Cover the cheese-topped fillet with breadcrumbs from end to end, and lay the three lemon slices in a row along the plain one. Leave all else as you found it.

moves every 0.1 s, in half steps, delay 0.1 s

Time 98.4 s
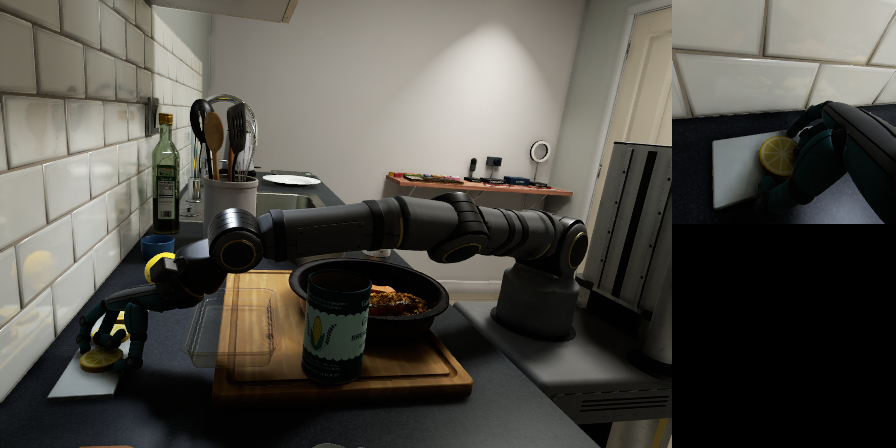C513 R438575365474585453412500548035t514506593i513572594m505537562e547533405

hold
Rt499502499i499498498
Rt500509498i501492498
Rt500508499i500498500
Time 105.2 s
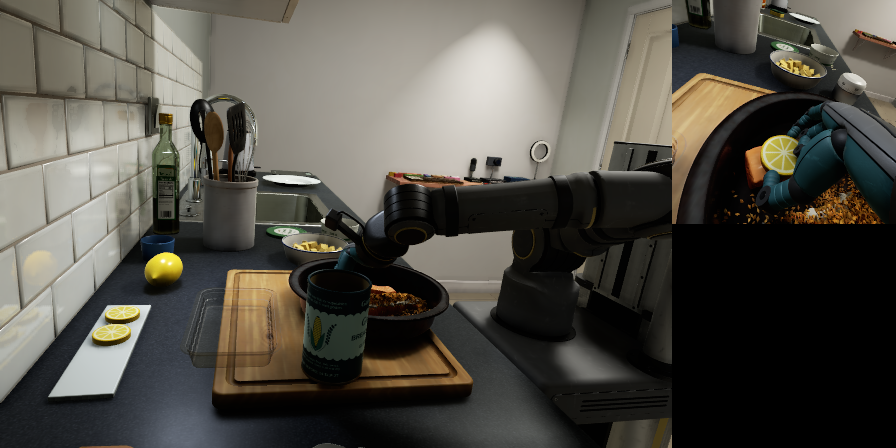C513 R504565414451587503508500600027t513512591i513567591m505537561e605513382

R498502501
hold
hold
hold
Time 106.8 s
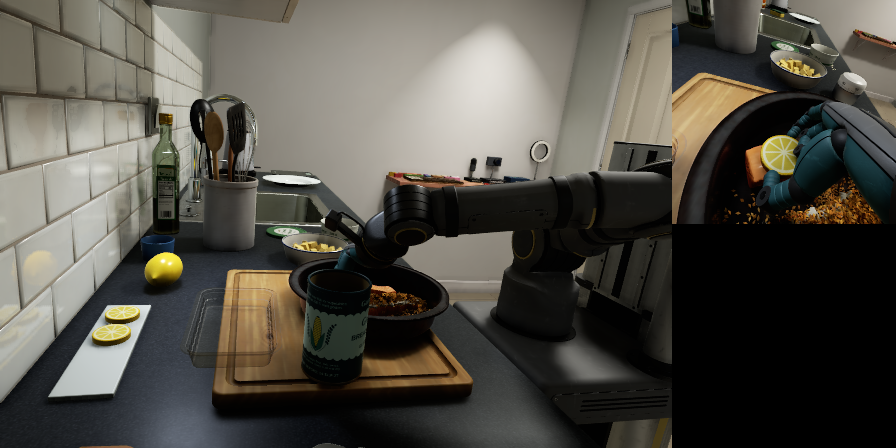C513 R504565414451587503507500600027t513512591i513567591m505537561e605513381

R499492503t500498500i500502500
R499484503t500497500i500503501
R498470501t500496502i500504503
R489454497500496500500t501496503m500500501
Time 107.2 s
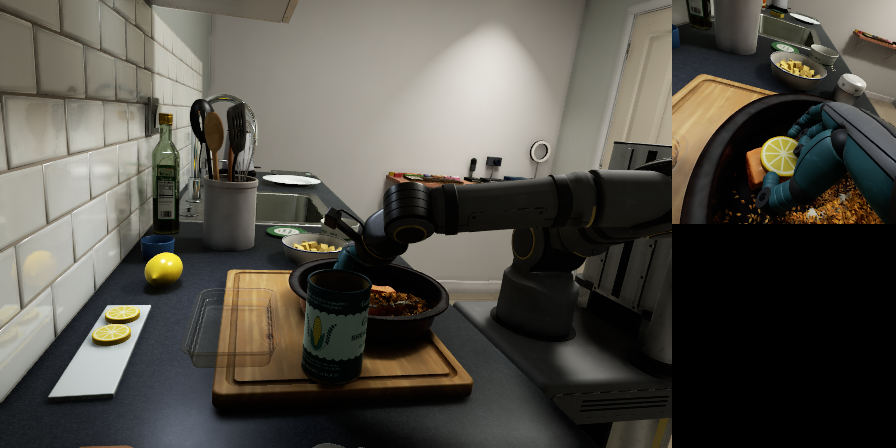C513 R504564414451587503507500600030t513510591i513569592m505537561e605513382

R476446491500490500500
R452456482500478500500t500499501
R432476469498466501500t499500500
R414492460499458503500
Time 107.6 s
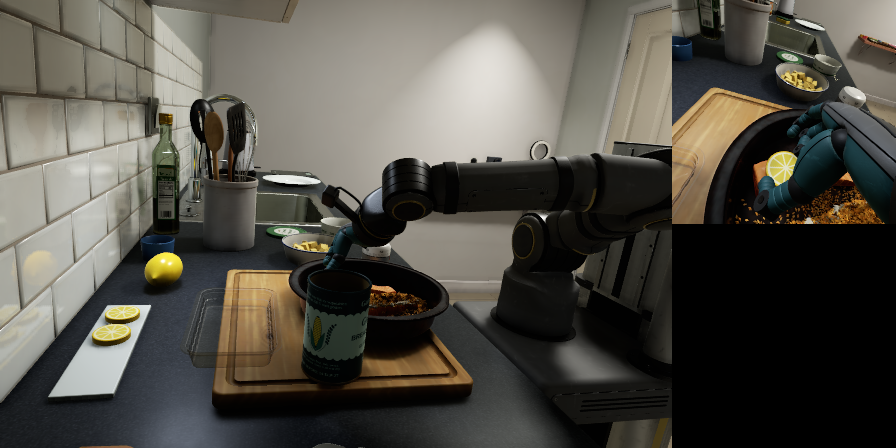C513 R501556412451587501502500600035t514507594i513572594m505537562e603510383

R404500455499454503500
R401504454499454503500
R399506452497452503500
R399504452497452505500
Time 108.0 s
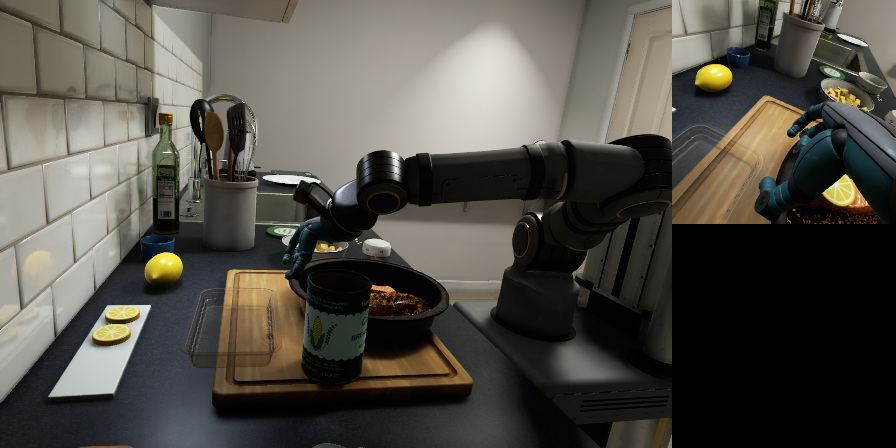C513 R486556404452587488477500597035t513507594i513572594m505537562e594507386

R399504452497450505500
R399504454497452503500
R399504454497452503500
R399504452497452503500
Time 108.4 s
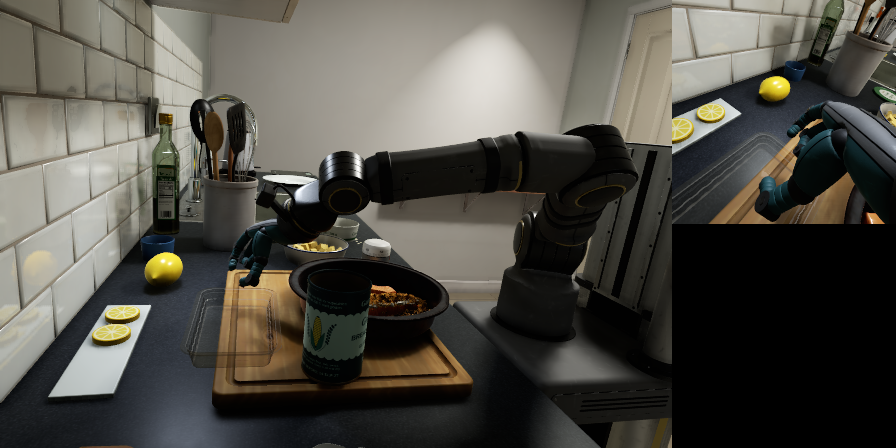C513 R469557396456586475451501587035t513507594i513572594m505537562e582505390

R399504452497452505500
R399506452497450505500
R399508454497452503500
R408524460497460503500
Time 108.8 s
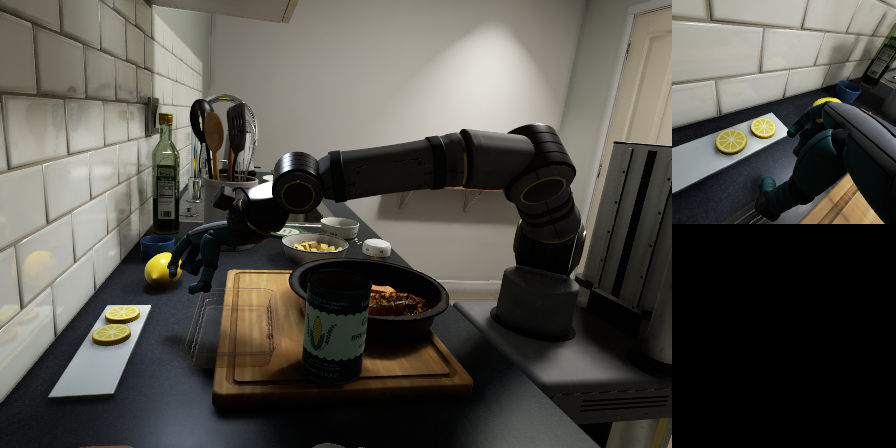C513 R452558387464586463429500570035t513507594i513572594m505537562e566508398

R421544468497470503500
R443554480499482503500
R465550490498490501500
R484532497
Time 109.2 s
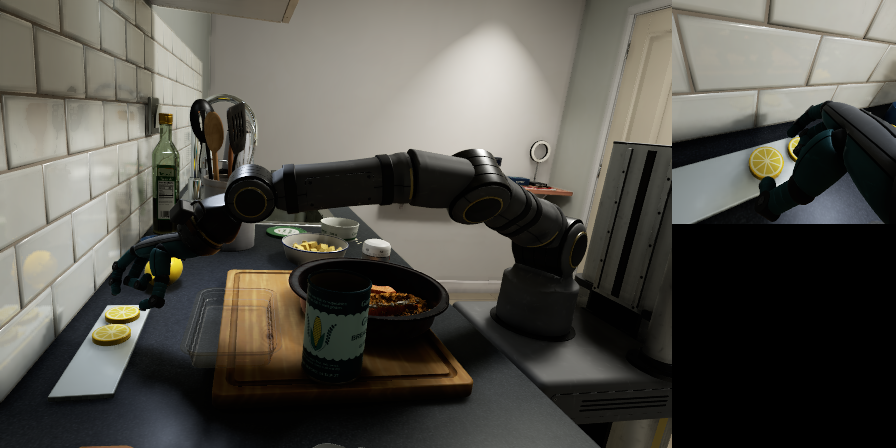C513 R438563381471585456417500555035t513507594i513572594m505537562e552519406

hold
hold
hold
hold
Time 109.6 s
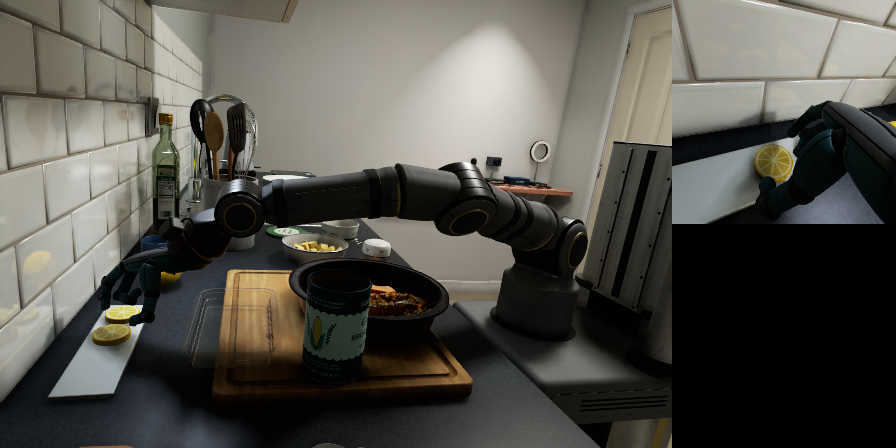C513 R436567380472585455416500554035t513507594i513572594m505537562e549523407

hold
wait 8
R496510499
R491524499
R487534498
